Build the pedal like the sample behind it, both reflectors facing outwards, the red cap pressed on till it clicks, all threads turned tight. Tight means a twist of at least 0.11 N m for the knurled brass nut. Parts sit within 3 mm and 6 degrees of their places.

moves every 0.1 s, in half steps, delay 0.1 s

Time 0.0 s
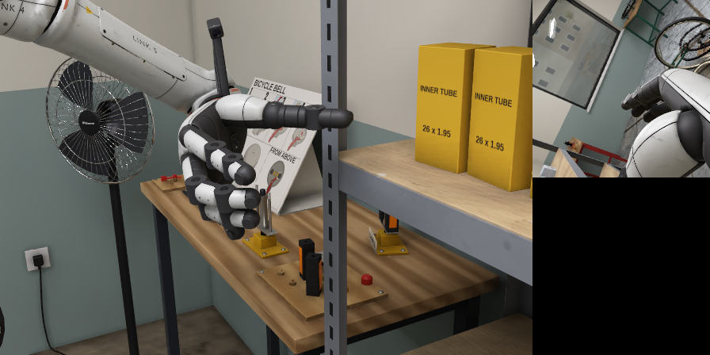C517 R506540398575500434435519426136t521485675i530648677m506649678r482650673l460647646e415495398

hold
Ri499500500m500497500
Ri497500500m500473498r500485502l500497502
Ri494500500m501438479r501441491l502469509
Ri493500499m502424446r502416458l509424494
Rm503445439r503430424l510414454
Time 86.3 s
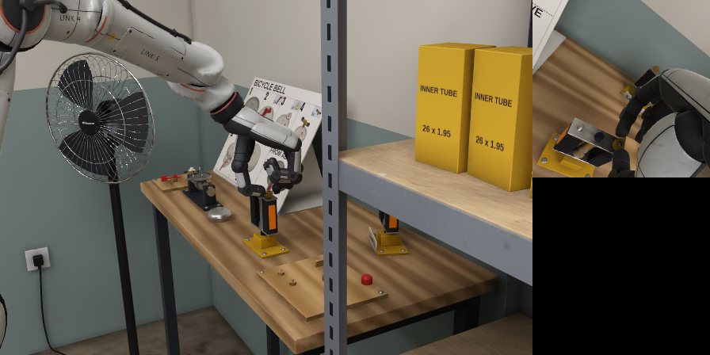C517 R500597525500600500595500531005t519546654i532583657m509564604r486558594l469557584e424502422

Rt498506499i501494499
Rt504506499i497494498
Rt505506499i496494498
Rt505503500i497497499
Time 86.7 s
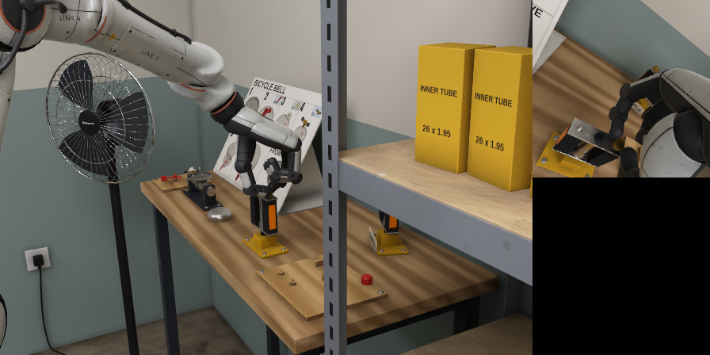C517 R500597525500600500595500531000t512554653i537575656m509564604r486558594l469557584e424502422

Ri497498499
Rt505501499i496499498
Rt506501499i495499498
Rt508501499i495498498
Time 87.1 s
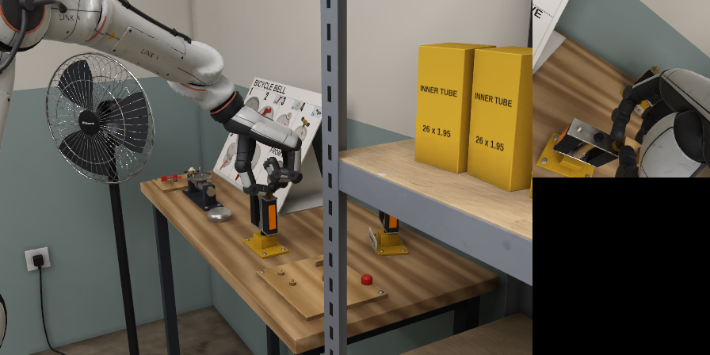C517 R500597525500600500595500531000t514554654i535577657m509564604r486558594l469557584e424502422

Rt508501498i495498498
Rt508502498i496497498
Rt507503498i497497498
Rt506503499
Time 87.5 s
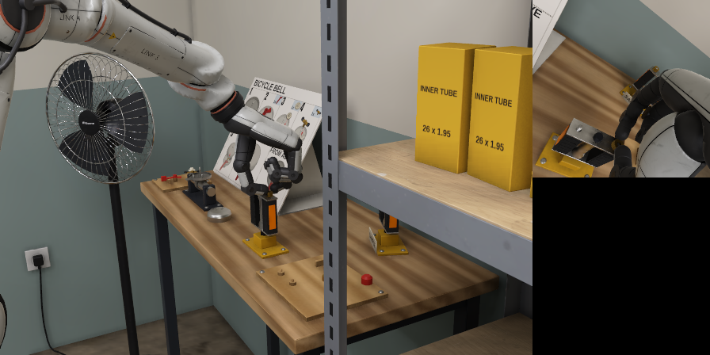C517 R500597525500600500595500531000t521551654i528579657m509564604r486558594l469557584e424502422

Rt504498500i499502500
Rt502495500i499505500
Ri499505500
Rt495497500i503503500
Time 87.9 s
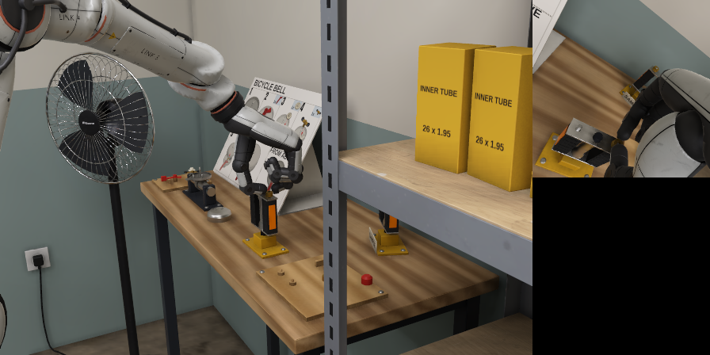C517 R500597525500600500595500531002t526549654i526581656m510564604r486558594l469557584e424502422

Rt490501500i509499500
Rt487505500i512495500
Rt489506500i509494500
Rt496506500i504494500
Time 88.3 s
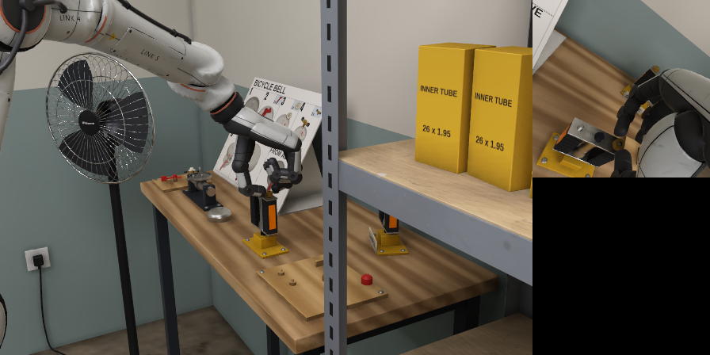C517 R500597525500600500595500531004t516548654i535582657m509564604r486558594l469557584e424502422

Rt502506499i498494499
Rt505506499i496494499
Rt505504500i496496499
hold
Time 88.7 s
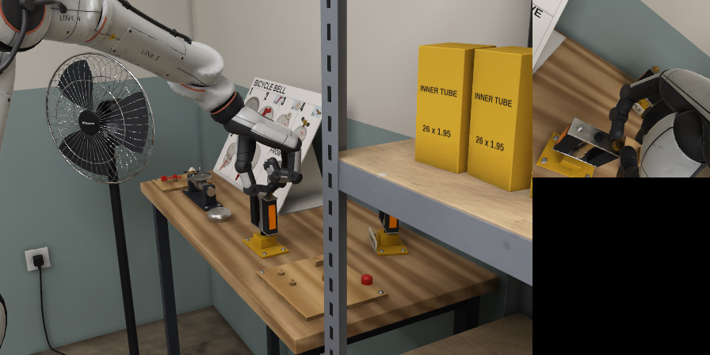C517 R500597525500600500595500531000t513554654i537575657m509564604r486558594l469557584e424502422

Rt505502499i497498498
Rt506501499i496498498
Rt508501498i495499497
Rt508501498i494498497
